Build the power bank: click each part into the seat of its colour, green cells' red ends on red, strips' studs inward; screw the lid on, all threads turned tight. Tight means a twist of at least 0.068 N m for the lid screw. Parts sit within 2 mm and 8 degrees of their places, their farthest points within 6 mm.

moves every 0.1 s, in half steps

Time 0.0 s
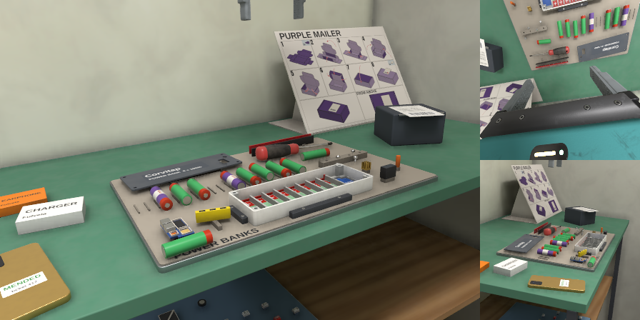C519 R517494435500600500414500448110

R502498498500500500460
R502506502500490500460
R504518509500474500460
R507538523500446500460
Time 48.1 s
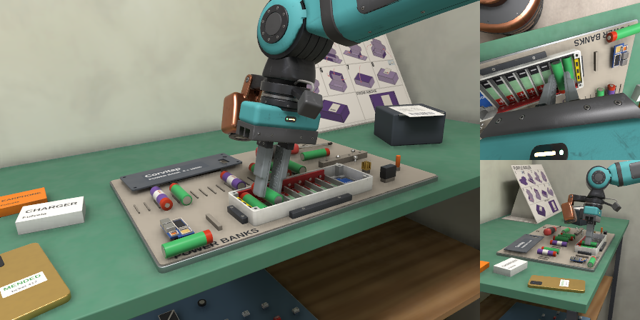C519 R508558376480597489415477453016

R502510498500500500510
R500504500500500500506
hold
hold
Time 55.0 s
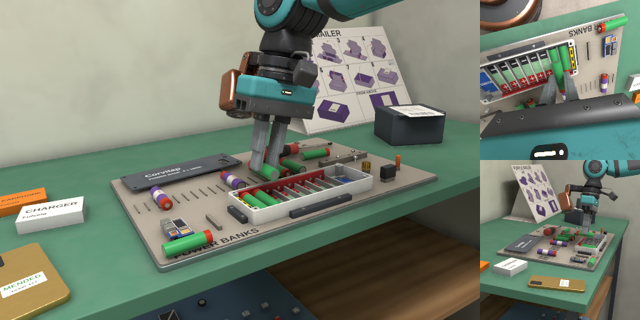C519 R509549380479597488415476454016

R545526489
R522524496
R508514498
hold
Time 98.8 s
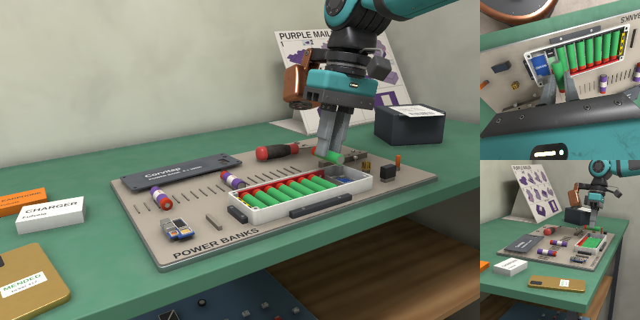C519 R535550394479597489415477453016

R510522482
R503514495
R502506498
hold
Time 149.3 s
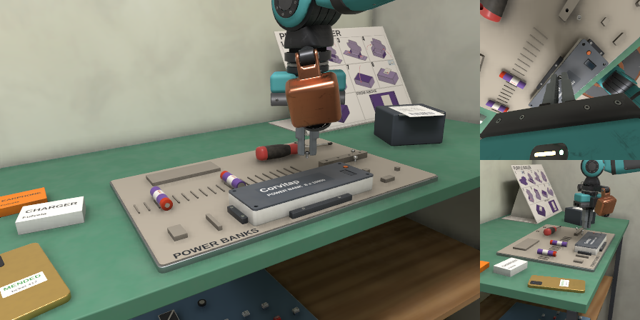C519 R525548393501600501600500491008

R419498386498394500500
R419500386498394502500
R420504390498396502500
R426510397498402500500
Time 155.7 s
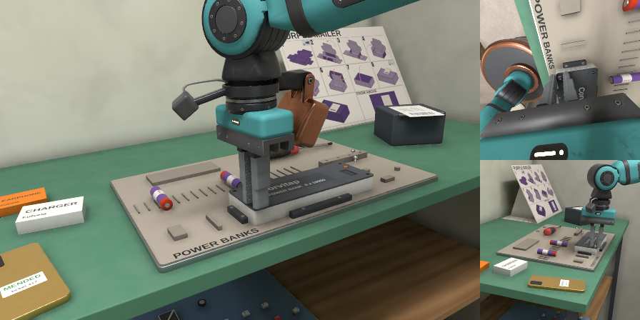C519 R504555365501600499438501579014

R502498500500366502500
R502498500500366502500
R502498500500366502500
R502498498500366500500
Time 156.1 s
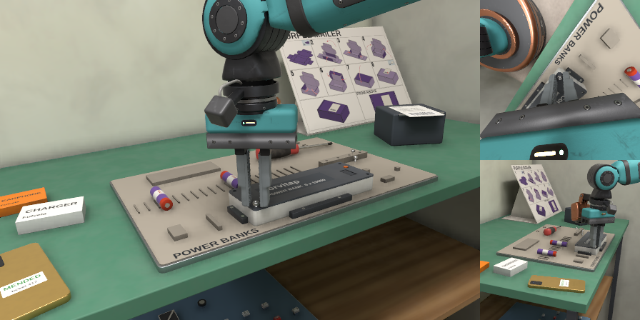C519 R504555365500600500400500509014

R502498498500366500500
R502498498500366500500
R502498500500366502500
R502498500500368502500
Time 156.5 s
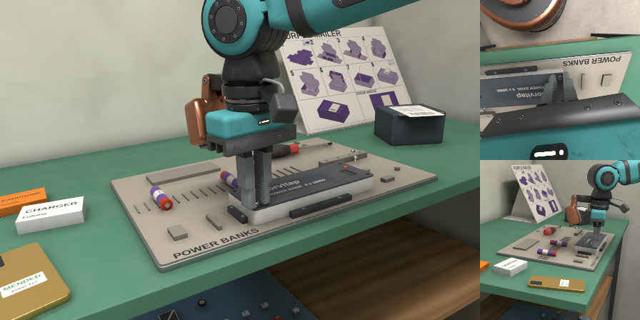C519 R504555365501600500426500433014

R502498500500368502500
R502498500500366500500
R500498498500366500500
R500498498500366500500
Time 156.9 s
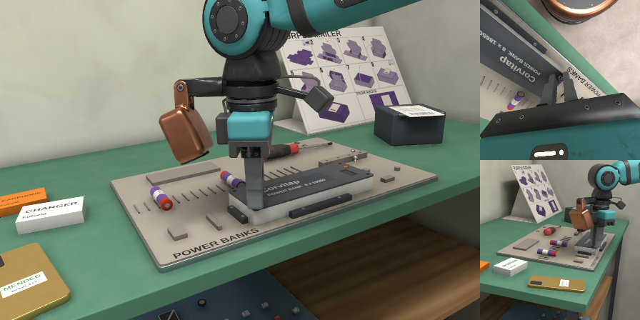C519 R504555365500600500497500400014

R500498498500366500500
R502498500500366500500
R502498500500366500500
R502498500500368500500
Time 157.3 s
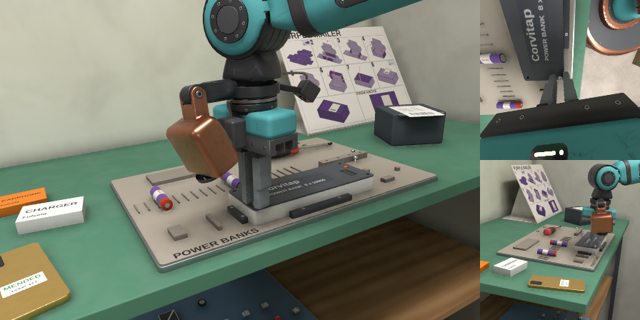C519 R504555365500600501571501430014

R502498498500368500500
R502498498500366500500
R502498500500366500500
R500498500500366500500
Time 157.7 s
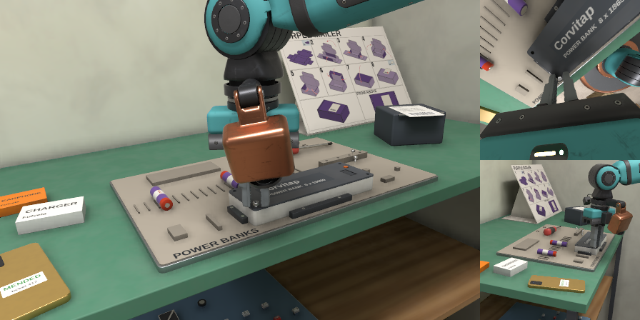C519 R504555365499600500600501503014

R500498500500366498500
R500498498500366498500
R502498498500386500487
R502498498500430500500
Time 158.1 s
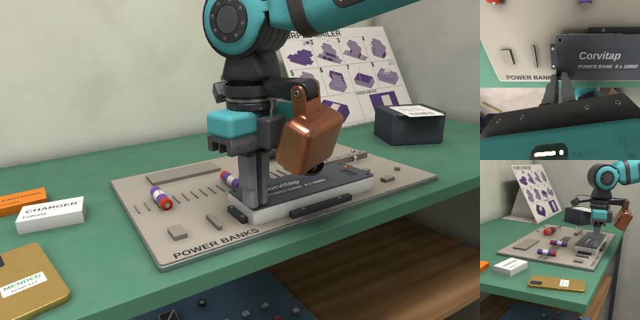C519 R503555365500600500570501571007

hold
hold
R502498500500520500500
R502498500500564500500
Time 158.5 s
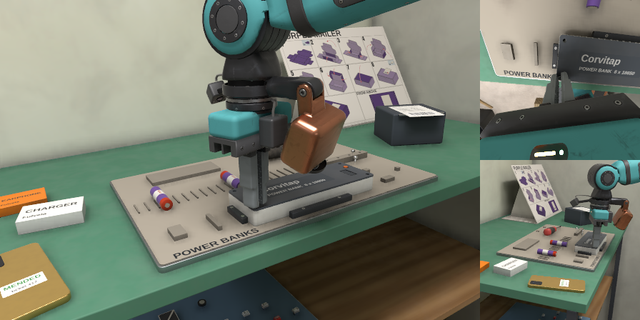C519 R503555365500600500570500571007

R502498500500604500500
R502498500500626500500
R502498500500632500500
R502498498500634500500
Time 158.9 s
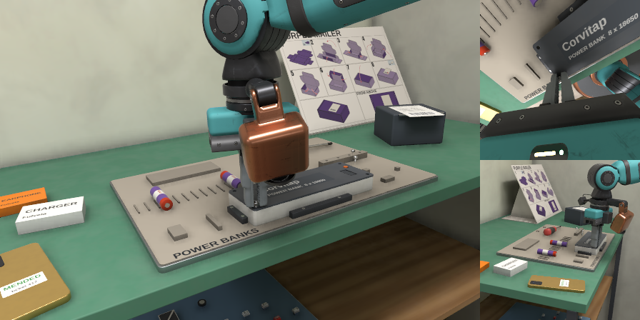C519 R504555365500600500600500504007

R502498498500634500500
R502498498500634500500
R502498498500632500500
R500498500500634500500
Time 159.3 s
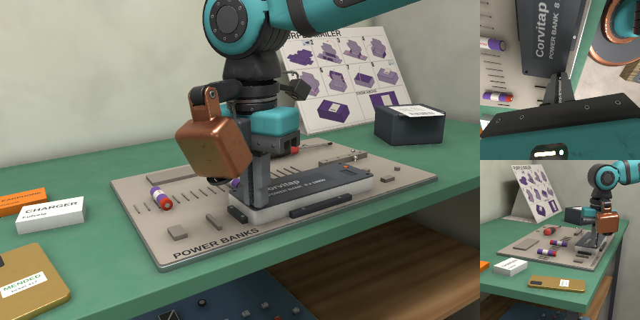C519 R504555365500600500572500430007

R500498500502634500500
R500498500502634500500
R502498498502632500500
R502498498502634502500
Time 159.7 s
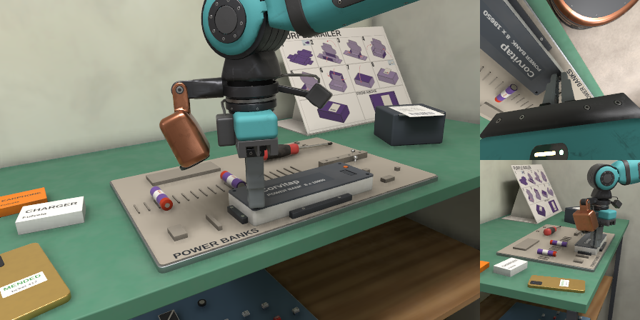C519 R504555365501600500499500400007

R502498500502634502500
R502498500500634502500
R502498500500634500500
R502498500500634500500
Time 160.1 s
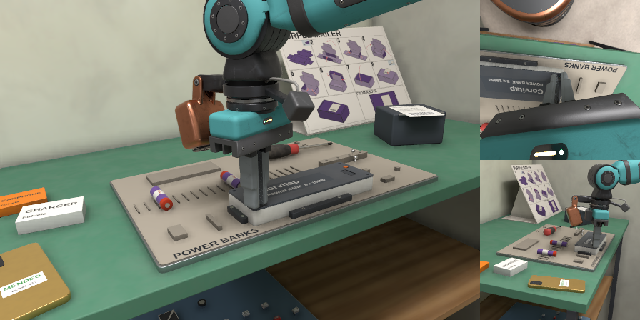C519 R504555364500600499426500433007

R502498500502634498500
R502498500502632500500
R502498500502632498500
R502498500500634500500
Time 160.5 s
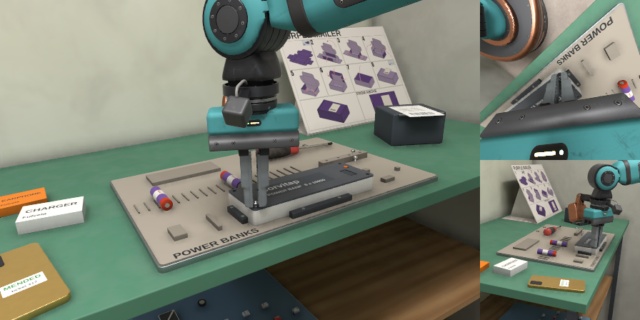C519 R504555364500600500400500507007

R502498500500634500500
R502498500500634500500
R502498500500634498500
R502498500500634498500
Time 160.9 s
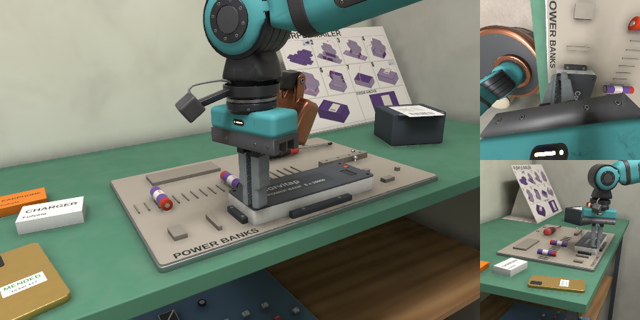C519 R503555365500600500437500578007

R504498499500634498500
R504498499500634500500
R504498499500630500500
R502498500500596500500
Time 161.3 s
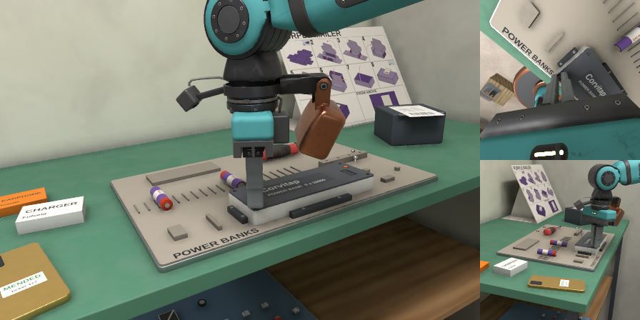C519 R503555365499600500512500599007

R502498500500552498500
hold
hold
R502498500500500500500
R502498500500498500510
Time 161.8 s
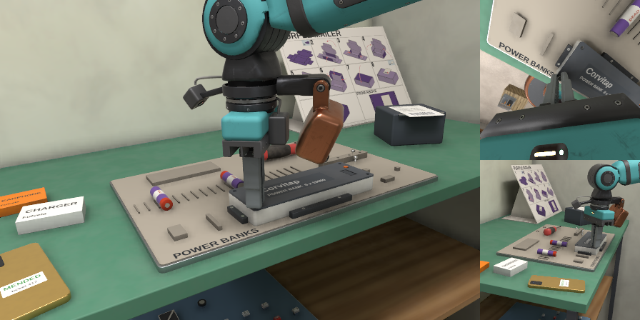C519 R503555365500600500526500597007

R502498500500464500506
R502500500500420500500
R502500498500384500500
R502498498500370500500
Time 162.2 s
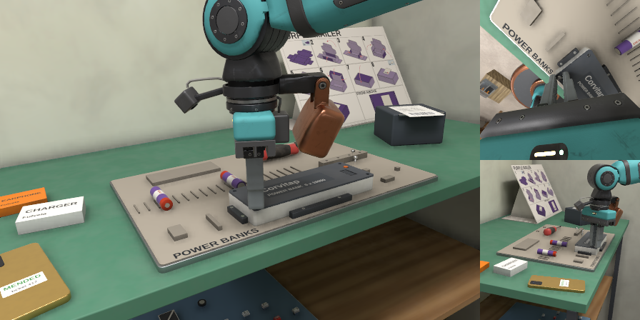C519 R504556365500600500488500599013

R502498498500366500500
R502498500500366500500
R502498500500366502500
R502498500500366502500
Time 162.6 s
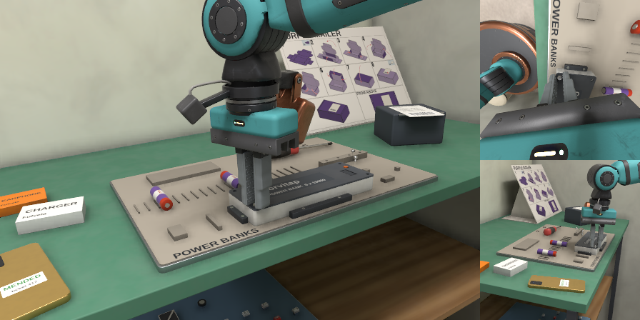C519 R504556365501600499420501560013

R502498498500366502500
R502498498500366500500
R502498498500366500500
R502498500500366500500
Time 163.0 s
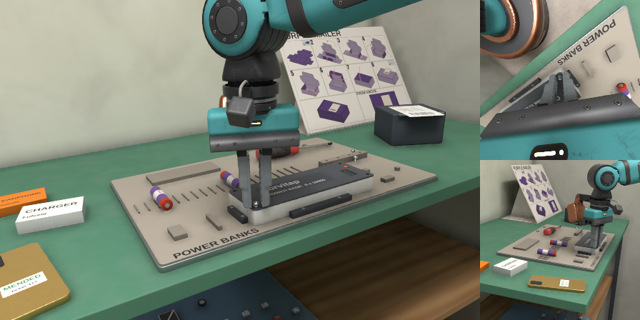C519 R504556365501600500402501482013

R502498500500366502500
R500498500500366502500
R500498498500368502500
R502498498500368500500
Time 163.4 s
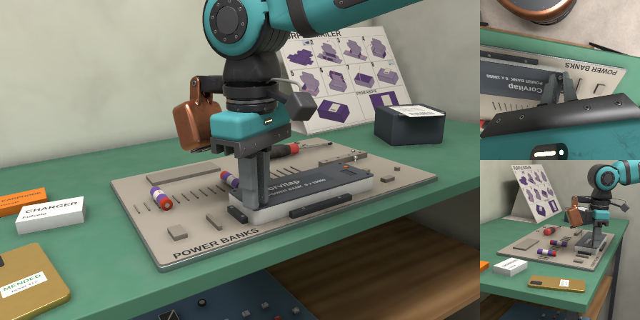C519 R504556365500600500446500416013

R502498498500366500500
R502498500500366500500
R502498500500366500500
R502498500500366500500
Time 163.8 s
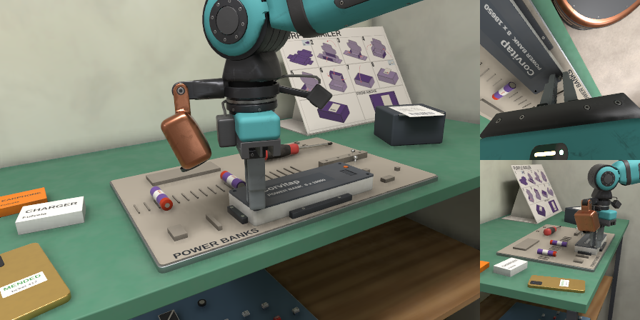C519 R504556365500600500524500403013

R502498498500366500500
R500498498500366500500
R500498500500366500500
R500498500500366500500
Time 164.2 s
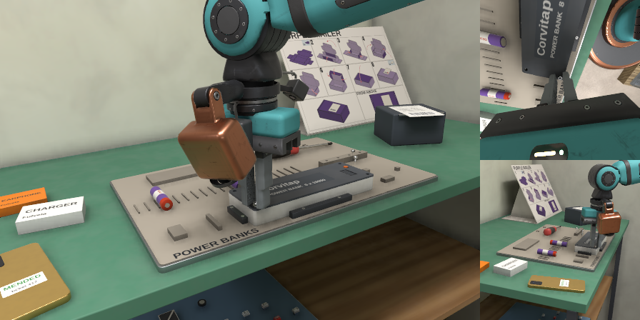C519 R504556365500600501587500451013

R502498500500368500500
R502498498500368500500
R502498498500366500500
R502498498500366500500
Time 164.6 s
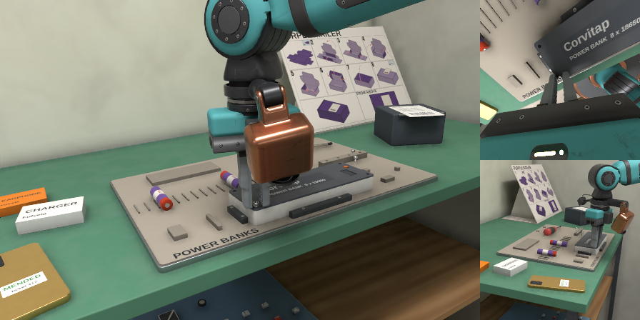C519 R504556365499600500596501529013

R502498500500380500487
R502498500500420500500
hold
hold
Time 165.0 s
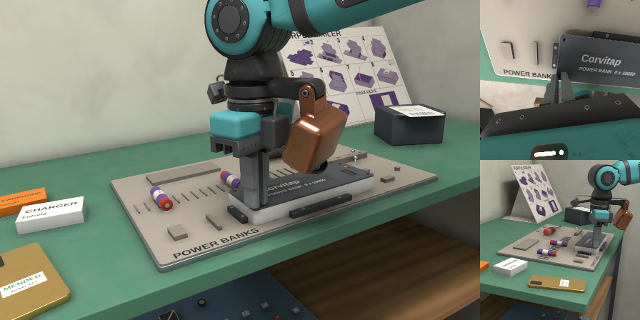C519 R504556365499600499566501575007

R500498500502514500500
R500498500502554500500
R500498500500596500500
R502498500500624500500
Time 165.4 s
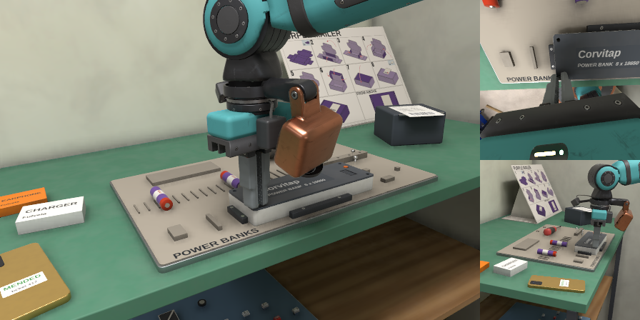C519 R504555365500600500583500556007

R502498500500634500500
R502498498500636500500
R502498498500636500500
R502498498500634500500
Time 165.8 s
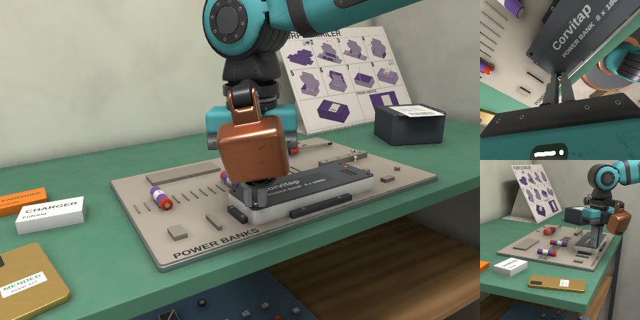C519 R504556365500600500598500478007

R502498500500634500500
R502498500500634500500
R502498500500634500500
R502498500502632500500
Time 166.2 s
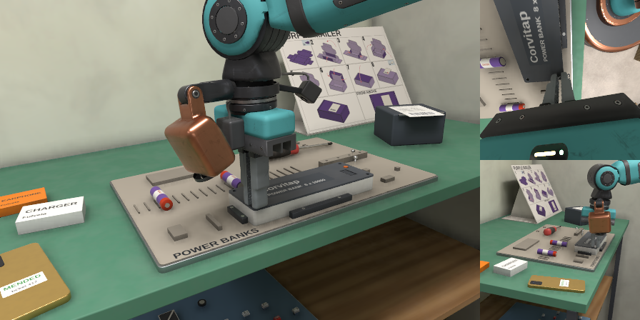C519 R504556365500600500551500414007

R502498500502632500500
R502498498502634500500
R502498498502634500500
R502498498502634500500
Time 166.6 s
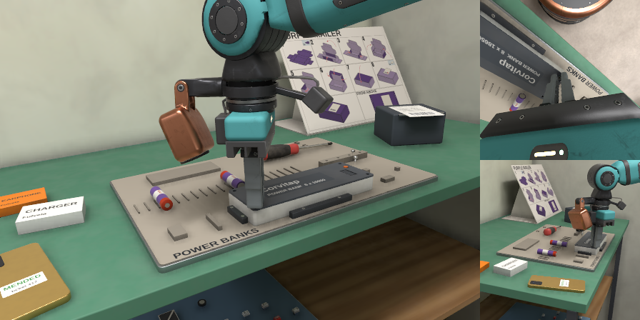C519 R504556365500600500472500404007

R502498500500634500500
R502498500500634500500
R502498500500634500500
R502498500502634500500
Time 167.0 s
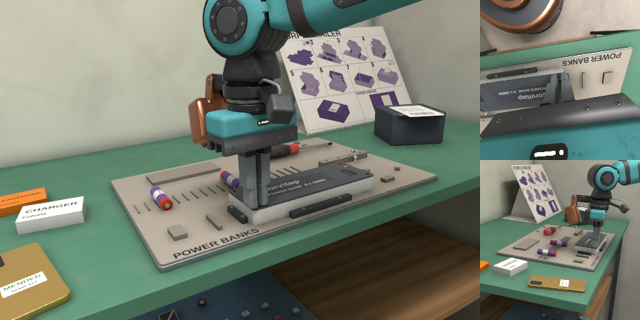C519 R504556365500600499411500455007

R502498498502634500500
R502498498500632500500
R502498498500632500500
R502498500500634498500
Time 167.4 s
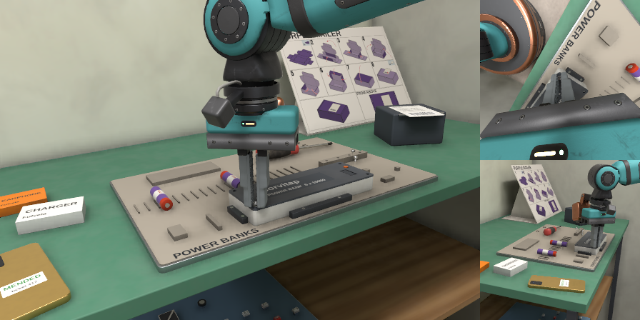C519 R504556365500600500406500533007

R502498500500634498500
R502498500500634498500
R502498500500634500500
R502498498500634500500
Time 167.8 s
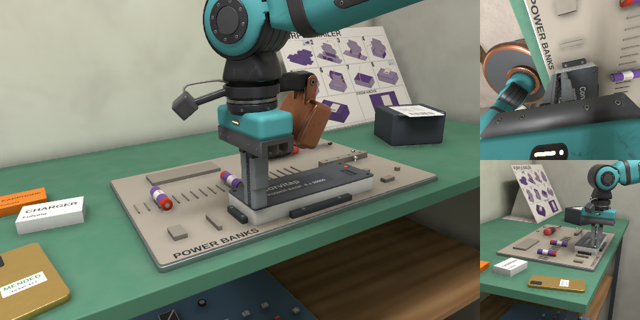C519 R504556365500600500460500592007

R502498498500632500500
R502498498500604500500
R502498498500562500500
hold
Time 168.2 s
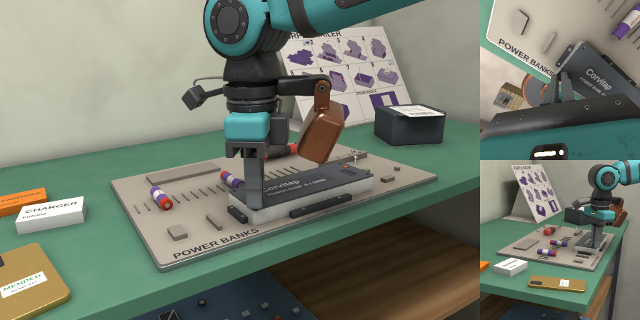C519 R504556365500600500524500597007

hold
hold
R502498500500492500510
R502498500500454500506
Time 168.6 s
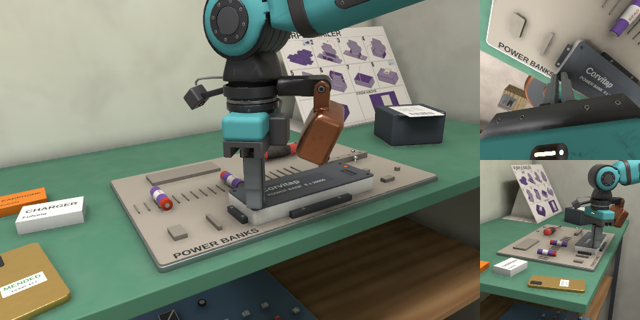C519 R504556365500600500525500597008

R502498500500412500500
R502500498500380500500
R502498498500368500500
R502498498500366500500
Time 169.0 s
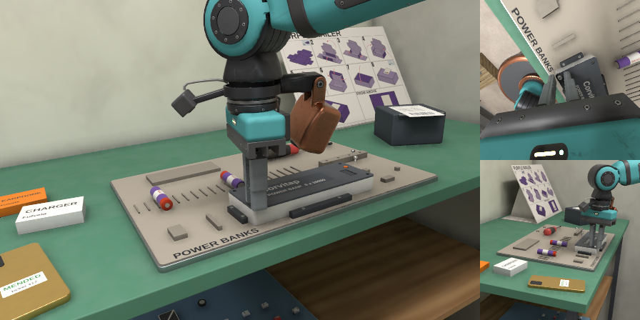C519 R504556365500600500465500594017

R500498500500366500500
R500498500500366500500
R502498500500366500500
R502498498500366500500
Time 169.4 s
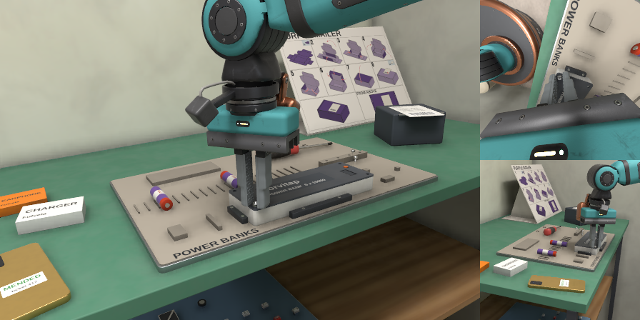C519 R504556365501600499408501538013

R502498498500366502500
R502498498500366502500
R502498500500368502500
R502498500500368500500
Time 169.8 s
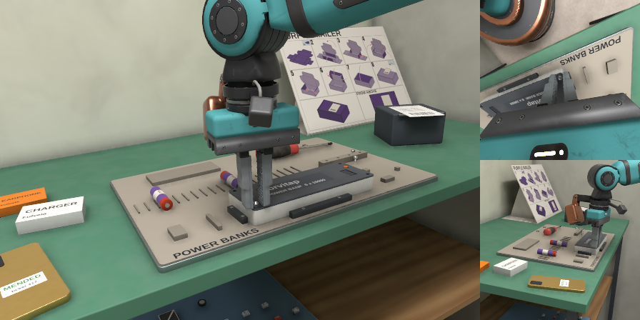C519 R504556365500600500409500459013

R502498500500366500500
R502498498500366500500
R502498498500366500500
R502498498500366500500
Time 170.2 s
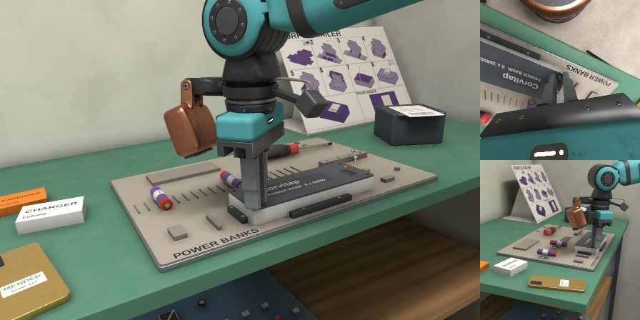C519 R504556365501600500467500405013

R500498500500366500500
R500498500500366500500
R500498500498368500500
R502498500498368500500
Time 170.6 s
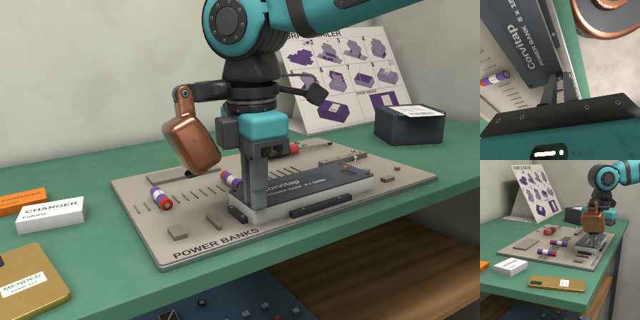C519 R504556365500600501547500412013

R502498500500366500500
R502498498500366500500
R502498498500366500500
R502498498500366500500
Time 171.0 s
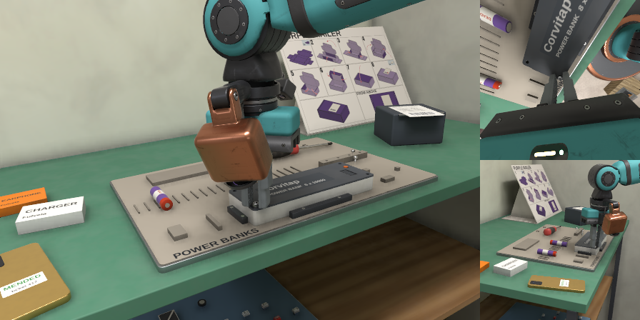C519 R504556365500600500596500473013

R502498500500366500500
R500498500500366500500
R500498500500368500500
R500498498500388500487
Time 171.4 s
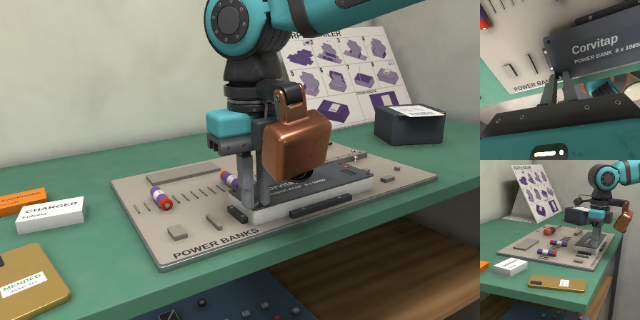C519 R504556365500600500586500552013

R502498498500430500500
hold
hold
R502498498500520500500
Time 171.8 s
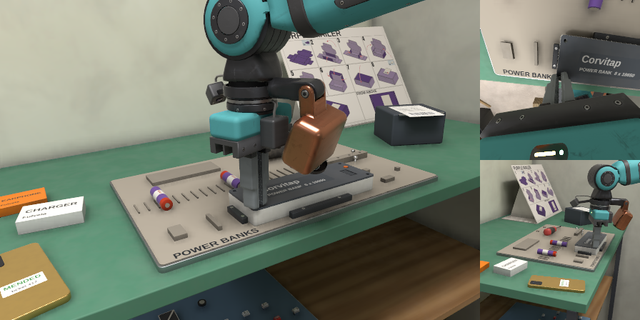C519 R504556365499600500566501575007

R502498498500564500500
R502498498500604500500
R502498498500626500500
R502498498500632500500
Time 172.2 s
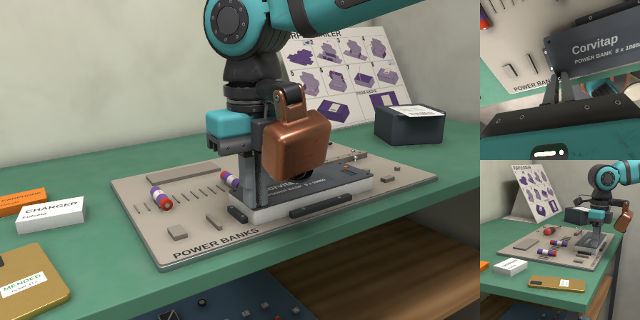C519 R504556365500600500594500534007

R502498498500632500500
R502498498500634500500
R502498498500634500500
R502498498500634502500
